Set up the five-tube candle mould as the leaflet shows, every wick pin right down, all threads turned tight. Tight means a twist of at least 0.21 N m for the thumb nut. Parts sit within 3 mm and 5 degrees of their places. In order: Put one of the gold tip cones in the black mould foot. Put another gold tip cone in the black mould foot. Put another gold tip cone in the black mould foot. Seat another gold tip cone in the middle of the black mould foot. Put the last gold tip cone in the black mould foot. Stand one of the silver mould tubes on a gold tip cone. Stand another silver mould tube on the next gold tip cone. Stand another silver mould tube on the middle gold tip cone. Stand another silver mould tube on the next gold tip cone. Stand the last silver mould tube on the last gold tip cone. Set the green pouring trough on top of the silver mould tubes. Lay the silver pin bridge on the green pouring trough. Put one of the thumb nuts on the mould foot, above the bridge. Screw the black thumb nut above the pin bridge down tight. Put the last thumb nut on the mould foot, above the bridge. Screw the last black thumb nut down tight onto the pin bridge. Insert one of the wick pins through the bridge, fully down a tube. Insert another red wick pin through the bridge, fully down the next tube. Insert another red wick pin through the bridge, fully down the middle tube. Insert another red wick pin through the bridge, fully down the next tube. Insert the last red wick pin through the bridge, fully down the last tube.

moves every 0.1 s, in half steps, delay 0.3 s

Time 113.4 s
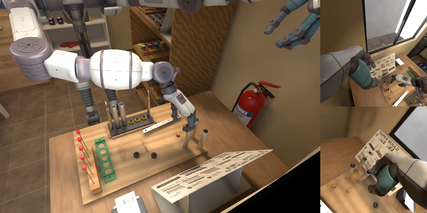C545 R531650373499600502573502431042t521527653i533589654m509589654e398580385 L594551383447585504479483596042t522473653i530411655m506411654e539545470

hold
hold
hold
hold
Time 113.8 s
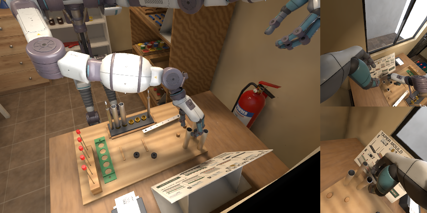C545 R538653370499600501573501431042t521527653i533589654m509589654e405582389 L594551383447585504479483596042t522473653i530411655m506411654e539546470

hold
R500502500
hold
R500500500
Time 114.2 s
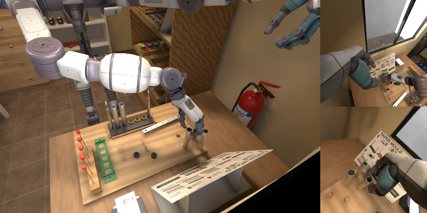C545 R538653370500600501573501431042t521527653i533589654m509589654e404582389 L594551383447585504479483596042t522473653i530411655m506411654e539546470

hold
hold
R508508509
R515516517
R512526514
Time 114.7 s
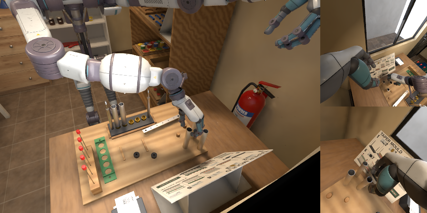C545 R538653370500600501573501431042t521527653i533589654m509589654e404582389 L594551383447585504479483596042t522473653i530411655m506411654e539546470

R505530504t500501500m500499500
R500532500t500505500i500496500m500495500
R500530500t500508500i500493500m500492500
R498518499t500510500i500490500m500490500
